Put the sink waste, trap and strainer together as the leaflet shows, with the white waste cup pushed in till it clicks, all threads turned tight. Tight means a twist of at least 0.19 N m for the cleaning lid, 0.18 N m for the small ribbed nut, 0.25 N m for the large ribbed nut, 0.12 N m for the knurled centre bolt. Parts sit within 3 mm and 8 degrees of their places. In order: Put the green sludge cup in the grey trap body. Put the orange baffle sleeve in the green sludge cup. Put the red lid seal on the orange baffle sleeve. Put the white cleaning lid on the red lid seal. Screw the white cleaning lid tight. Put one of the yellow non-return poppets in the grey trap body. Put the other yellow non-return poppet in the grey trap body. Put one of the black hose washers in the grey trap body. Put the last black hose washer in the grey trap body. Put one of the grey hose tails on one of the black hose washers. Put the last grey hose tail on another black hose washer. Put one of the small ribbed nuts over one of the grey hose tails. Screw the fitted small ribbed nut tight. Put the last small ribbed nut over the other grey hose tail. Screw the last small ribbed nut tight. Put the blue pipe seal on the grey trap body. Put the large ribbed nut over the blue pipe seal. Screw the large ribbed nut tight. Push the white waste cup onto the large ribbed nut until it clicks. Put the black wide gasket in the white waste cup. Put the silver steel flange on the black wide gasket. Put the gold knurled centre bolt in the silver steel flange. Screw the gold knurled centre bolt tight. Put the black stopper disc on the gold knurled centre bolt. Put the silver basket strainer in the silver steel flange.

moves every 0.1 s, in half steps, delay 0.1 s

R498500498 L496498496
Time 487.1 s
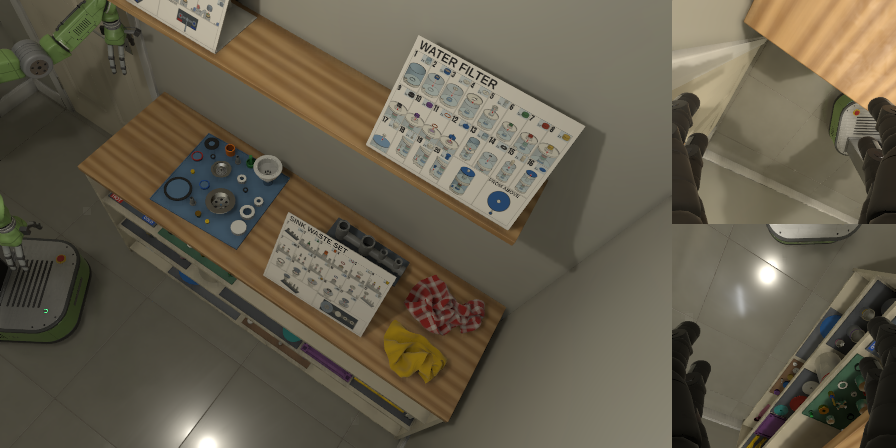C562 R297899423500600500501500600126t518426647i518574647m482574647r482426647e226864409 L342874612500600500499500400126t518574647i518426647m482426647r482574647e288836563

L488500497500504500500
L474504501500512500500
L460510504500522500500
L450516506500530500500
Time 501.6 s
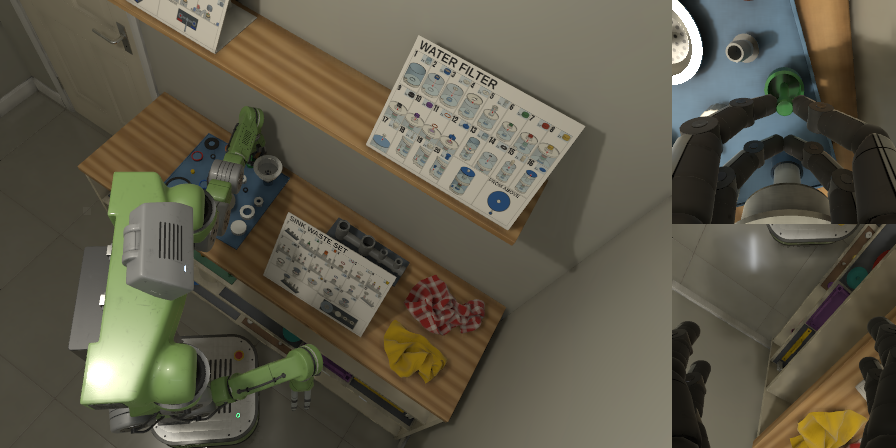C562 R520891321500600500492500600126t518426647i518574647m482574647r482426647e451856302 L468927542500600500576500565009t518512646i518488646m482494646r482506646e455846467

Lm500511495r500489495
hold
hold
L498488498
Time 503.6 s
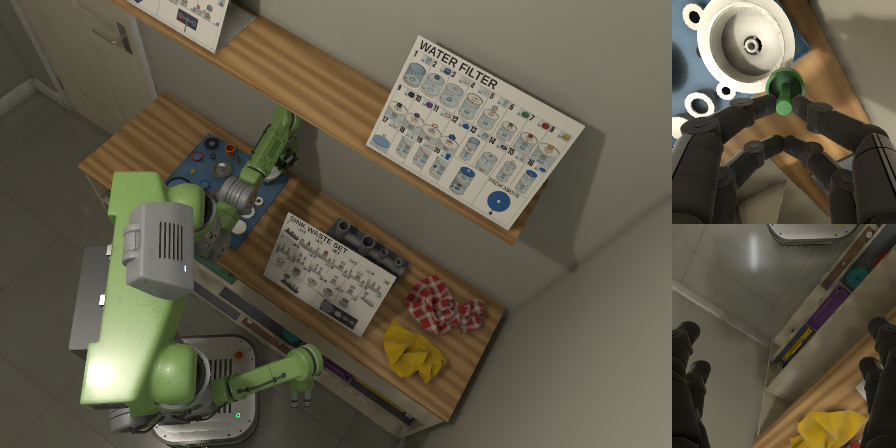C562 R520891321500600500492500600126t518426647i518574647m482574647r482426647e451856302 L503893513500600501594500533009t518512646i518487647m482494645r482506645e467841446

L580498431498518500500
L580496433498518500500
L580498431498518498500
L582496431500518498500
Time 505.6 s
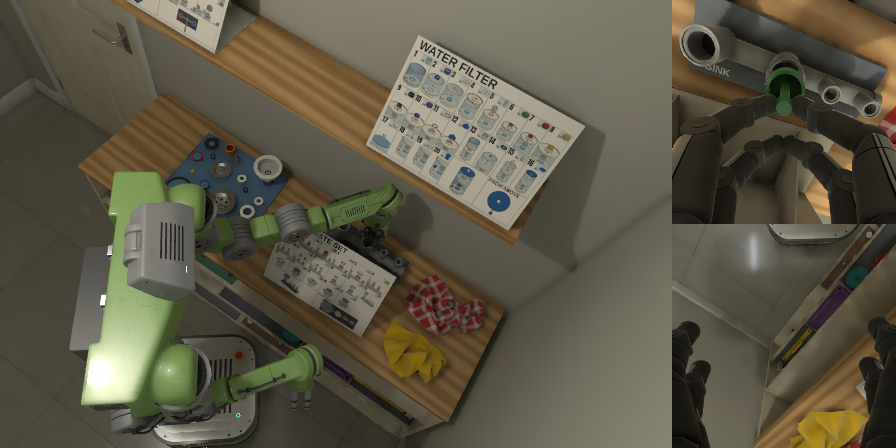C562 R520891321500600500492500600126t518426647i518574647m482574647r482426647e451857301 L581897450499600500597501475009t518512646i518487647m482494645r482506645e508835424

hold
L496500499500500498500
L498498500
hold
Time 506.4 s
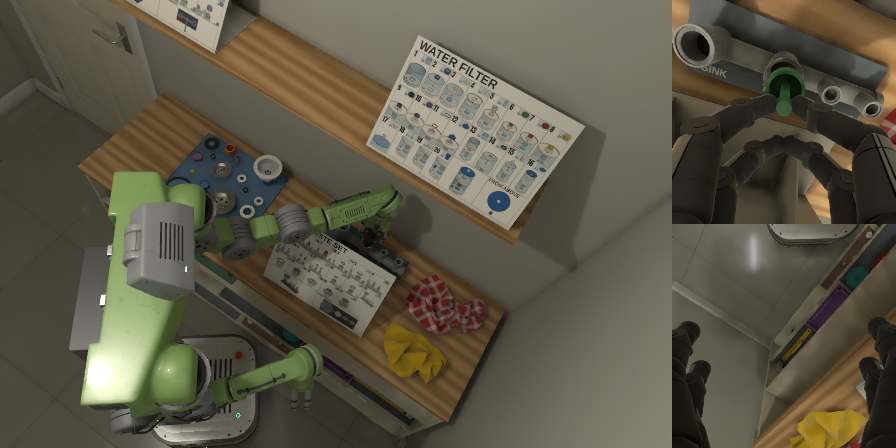C562 R520891321500600500492500600126t518426647i518574647m482574647r482426647e451857301 L580899451499600500597501475009t518512646i518487647m482494645r482506645e508836424

L498524498
L498524498500500502500
L498524500
L498522500
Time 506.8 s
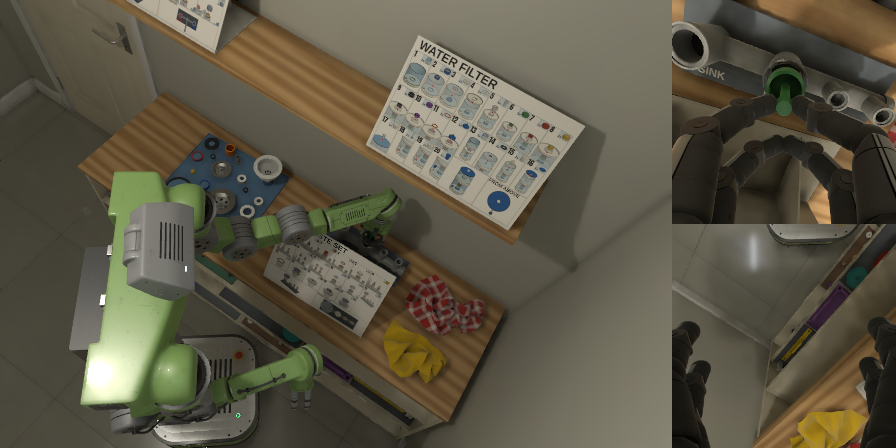C562 R520891321500600500492500600126t518426647i518574647m482574647r482426647e451857301 L580904451497600500597503475009t518512646i518487647m482494645r482506645e509837424

L496516497
L496510497
hold
hold
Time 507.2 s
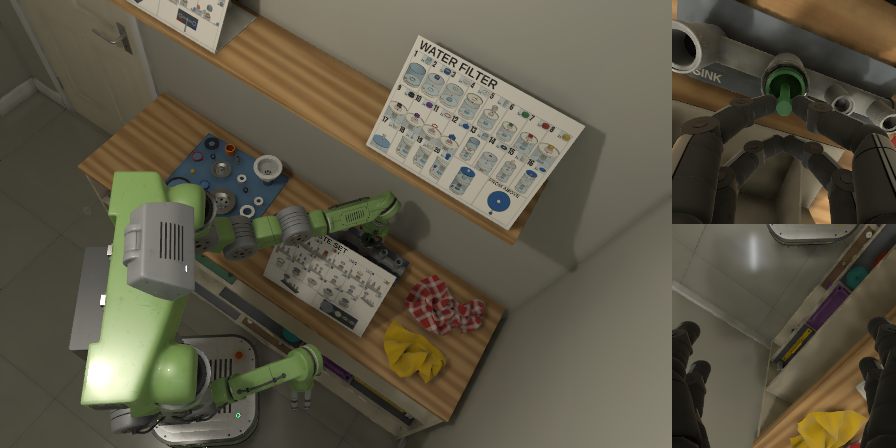C562 R520891321500600500492500600126t518426647i518574647m482574647r482426647e451857301 L580908451497600500597503475009t518512646i518487647m482494645r482506645e509839424

hold
hold
L498504500
L498510500
L496516499
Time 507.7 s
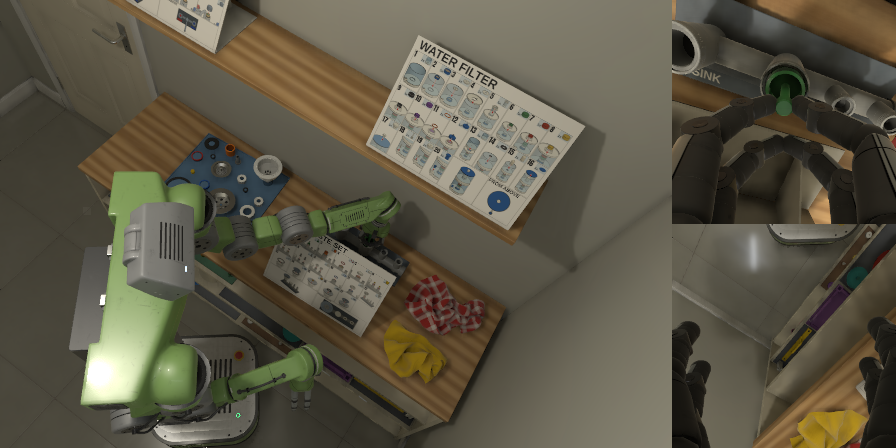C562 R520891321500600500492500600126t518426647i518574647m482574647r482426647e451857301 L580909451497600500597502475009t518512646i518487647m482494645r482506645e509839424

L496520497
L496528497
L498530498
L498528500
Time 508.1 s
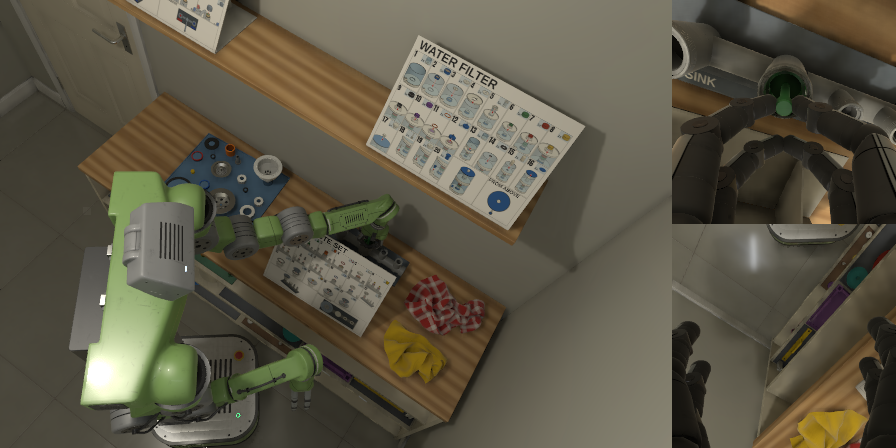C562 R520891321500600500492500600126t518426647i518574647m482574647r482426647e451857301 L580915451497600500597503475009t518512646i518487647m482494645r482506645e510841424

L498520500
L496512499
L496506497
hold
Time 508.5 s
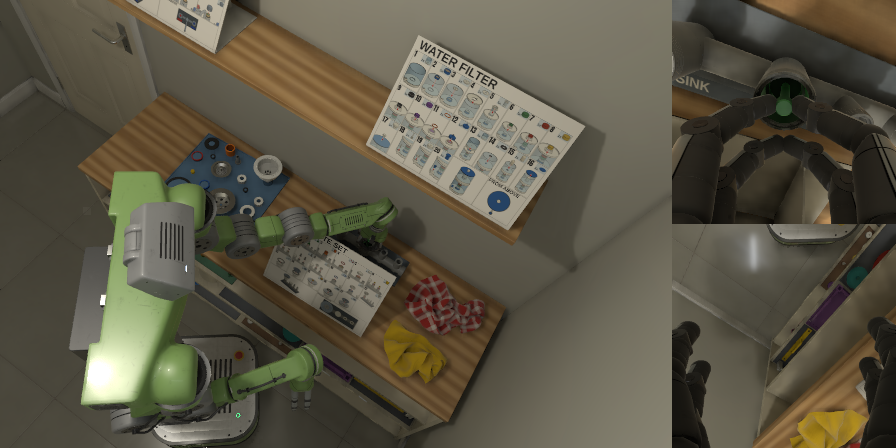C562 R520891321500600500492500600126t518426647i518574647m482574647r482426647e451857301 L580919451497600500597503475009t518512646i518487647m482494645r482506645e510842424

hold
hold
L498498500t500495499i500507498m500506498r500494498
L498498500500498500500t500499500i500501500m500501500r500499500
Lt500501500i500499500m500499500r500501500
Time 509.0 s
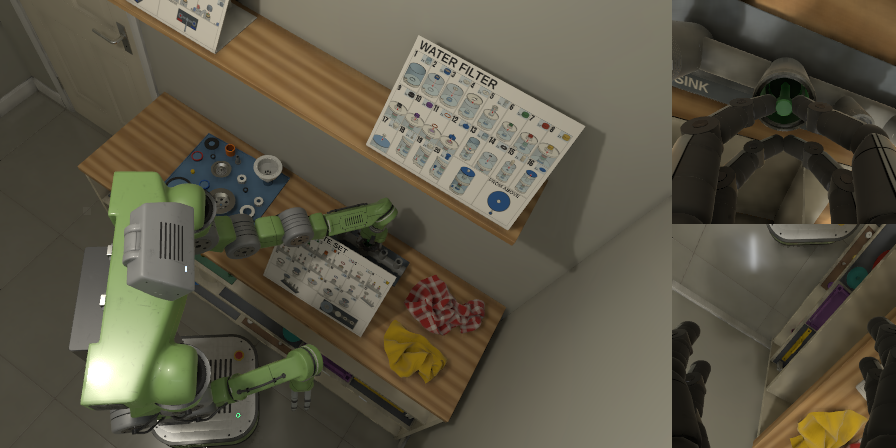C562 R520891321500600500492500600126t518426647i518574647m482574647r482426647e451857301 L580919451497600500597502475009t518512647i518487647m482494646r482506646e510842424

L498496498500502500500t500502499i500499499m500498499r500502499
L498490498t500502499i500498499m500498499r500502499
L496484497t500503500i500497500m500497500r500503500
L496476499t500503500i500496500m500497500r500503500
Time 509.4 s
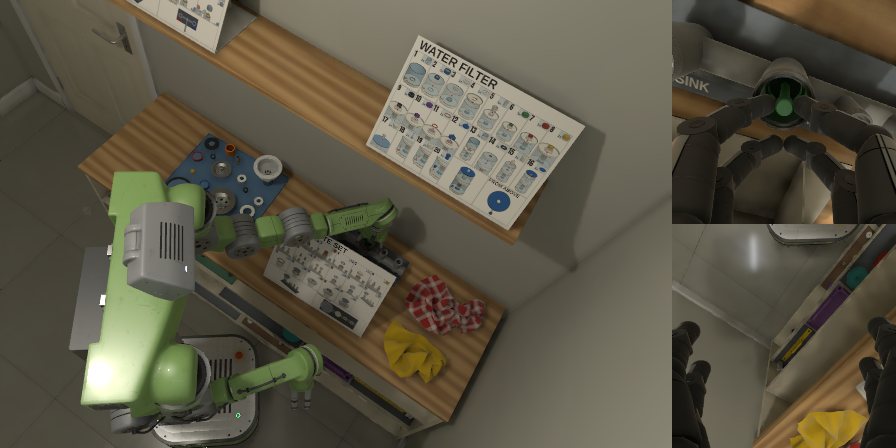C562 R520891321500600500492500600126t518426647i518574647m482574647r482426647e451857301 L580918451497600500597503475014t518515646i518485646m482492645r482508645e510842424

L496472499t500502500i500498500m500493501r500507501
L498480498m500493501r500507501
Li500501500
hold
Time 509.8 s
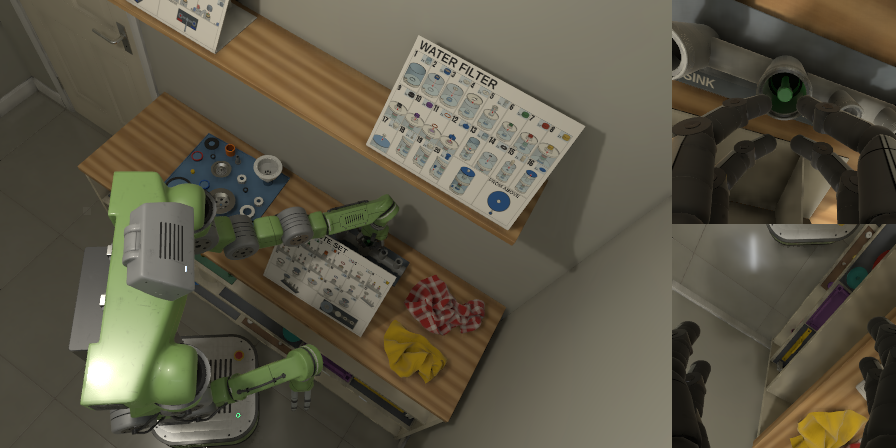C562 R520891321500600500492500600126t518426647i518574647m482574647r482426647e451857301 L580914451497600500597503475019t518517646i518482647m482485646r482515646e510841424

hold
L489496505500492500500m500499500r500501500
L482492510502484498500
L475490517502476498500
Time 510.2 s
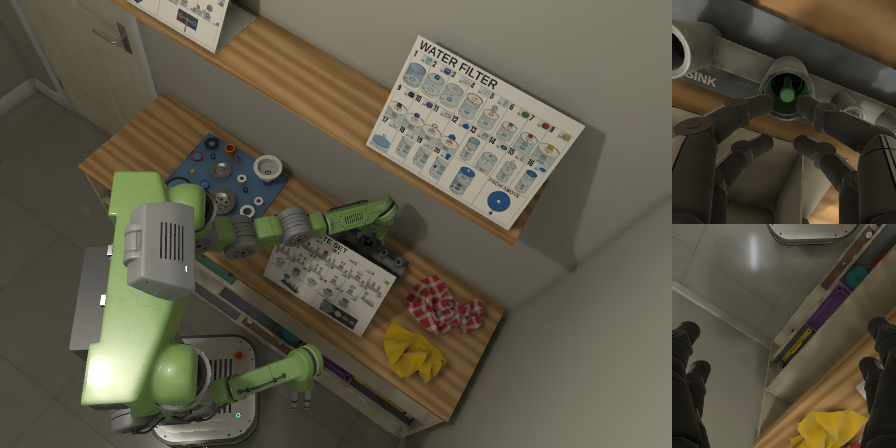C562 R520891321500600500492500600126t518426647i518574647m482574647r482426647e451857301 L579914451497600500598503479018t518517646i518483647m482483647r482517647e509841424

L469490520500466498500
L460488527500456498500
L453488532500450500500
L453488534500448500500
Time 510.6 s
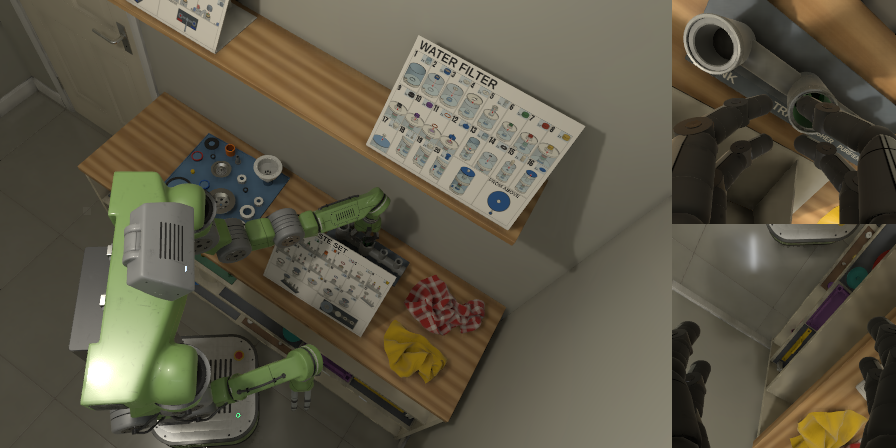C562 R520891321500600500492500600126t518426647i518574647m482574647r482426647e451857301 L571911457499600500599501511018t518517646i518483647m482483647r482517647e501847426

L453490534500448500500
L457492530500454500500
L464494525500462500500
L473496518500470500500
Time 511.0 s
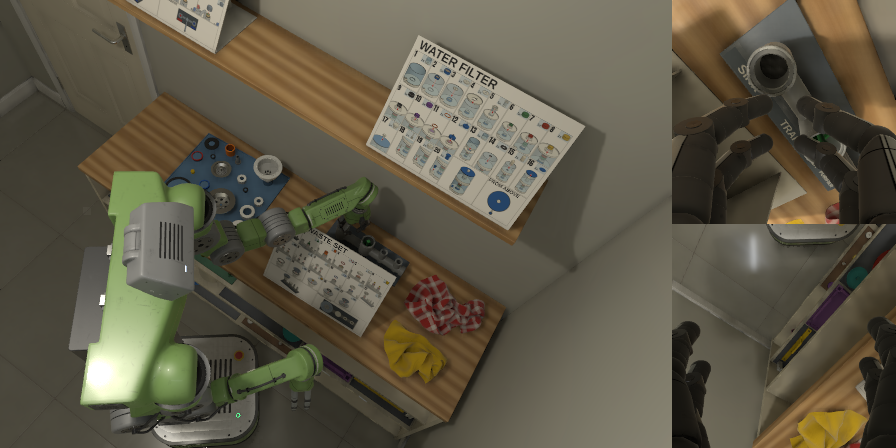C562 R520891321500600500492500600126t518426647i518574647m482574647r482426647e451857302 L563910464500600500591500541018t518517646i518483647m482483647r482517647e496850427

L482498512500480500500
L491496505500490500500
hold
hold
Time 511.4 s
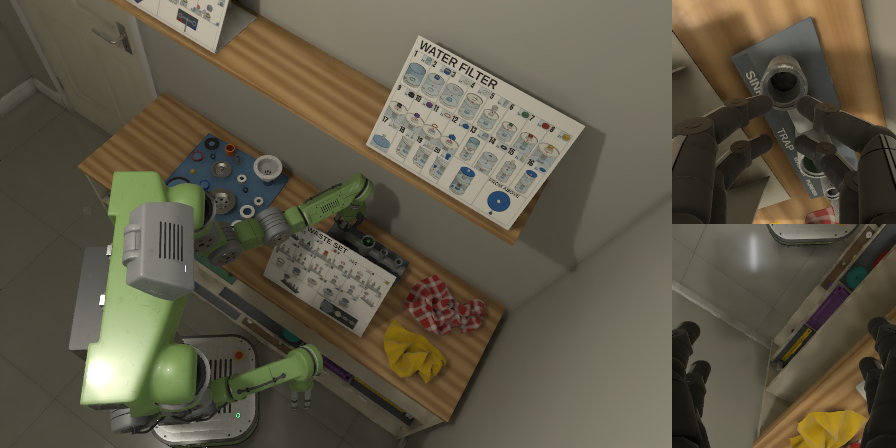C562 R520891321500600500492500600126t518426647i518574647m482574647r482426647e451857302 L560909466500600500585500552018t518517646i518483647m482483647r482517647e493852428

hold
B498504505
B493515518
B486527533
B481534542
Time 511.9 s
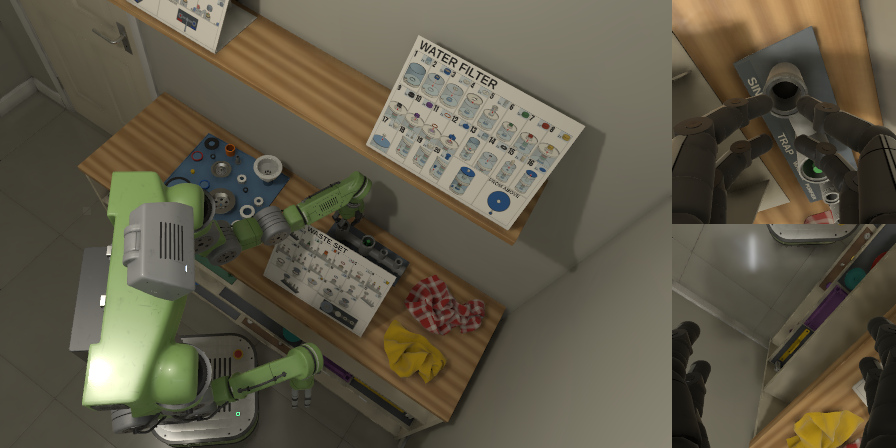C562 R520892326500600501489499599126t518426647i518574647m482574647r482426647e450857308 L555909473499600501584500555018t518517646i518483647m482483647r482517647e486851437

B482532540
B489522527
hold
L512494478
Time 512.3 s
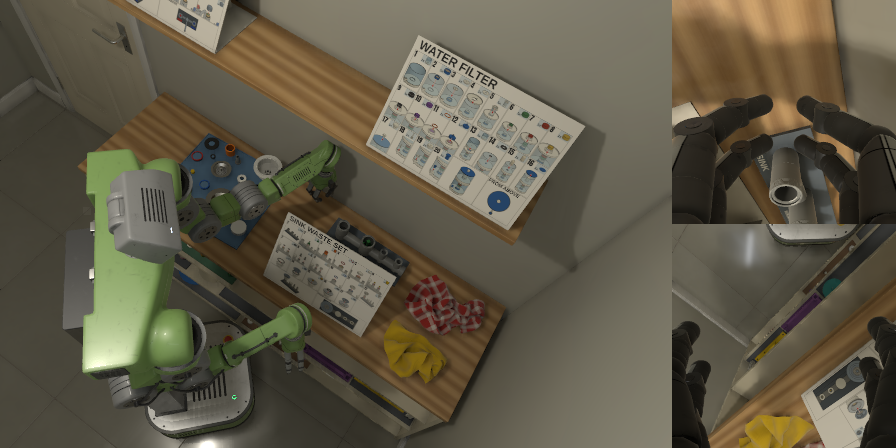C562 R511890351501600499479502598126t518426647i518574647m482574647r482426647e447857320 L532910500501600498578500563018t518517646i518483647m482483647r482517647e472851451

hold
hold
hold
hold
